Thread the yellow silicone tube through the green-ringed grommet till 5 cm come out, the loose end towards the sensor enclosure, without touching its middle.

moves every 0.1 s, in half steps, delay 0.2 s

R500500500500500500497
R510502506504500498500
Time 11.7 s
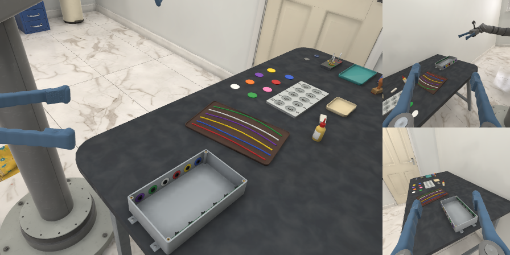C538 R453568347592516536537494407124e315580342 L489559506505514401406534500124e405562589

R525508516511502494489
R542514527522506486500
R556518536536510478492
R569522545547514473500
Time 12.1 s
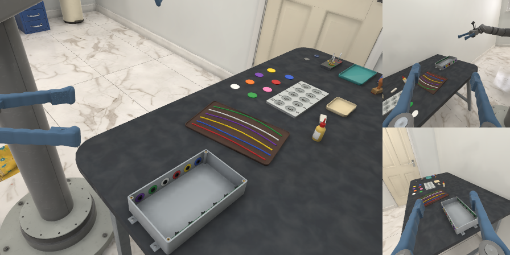C538 R456569349592513536537497407113e316581342 L489559506505514401406534500124e405562589

R579526550553518472492e576608636
R588528557555522475500e584602652
R592530562555528480491e589588666
R598534563556532486500
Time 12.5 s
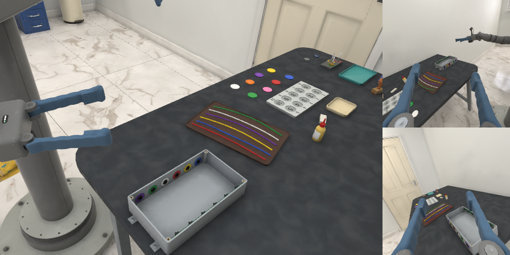C538 R467573356595491529530516406097e325595356 L489559506505514401406534500124e405562589

R600536564554534491500
R581530554544528497500e566528605
R551518536e529508525
R522508515512508501500e497494452
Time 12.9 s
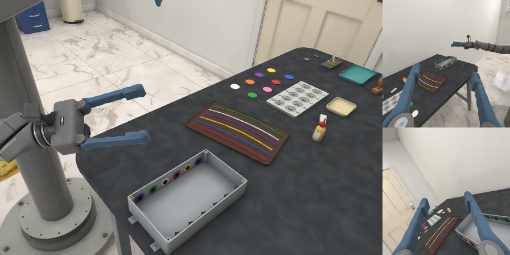C538 R483578366597477507516542411088e339608383 L489559506505514401406534500124e405562589

Re483486414
Re482482412
Re487484430
Re492488452
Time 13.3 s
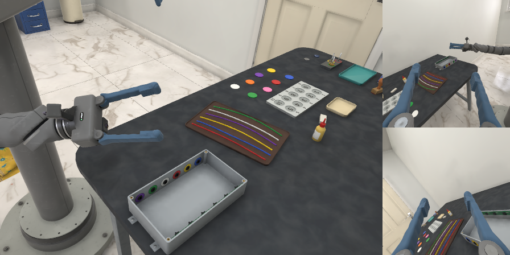C538 R487579369597477500512549414088e342609382 L489559506505514401406534500124e405562589

R502502504502500499489e498492467
R528510519513508502500e526494459
R561524538525518509479e563502469
R590540554533526519500e602510484
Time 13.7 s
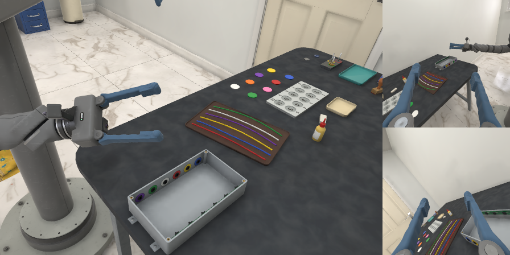C538 R487579369597477500511550414088e341607373 L489559506505514401406534500124e405562589

R604556567531526529469
R610558575526522536500
R612558578518518542489
R612556581510510549500
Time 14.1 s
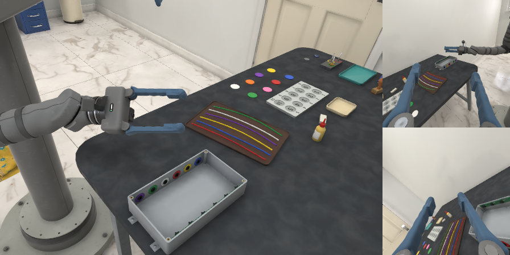C538 R501585377598486483496564423057e354608371 L489559506505514401406534500124e405562589

R612554581503504555491
R609552580493496558500
R605550577486492562492
R598548572479488561500
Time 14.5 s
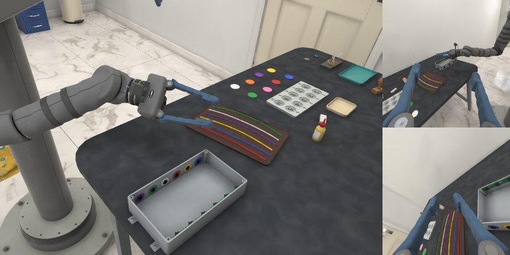C538 R520594390596513477474564428037e378608376 L489559506505514401406534500124e405562589

R591544567476486561493
R583540562473486560500
R576536557473486560495
R568536547471488561500
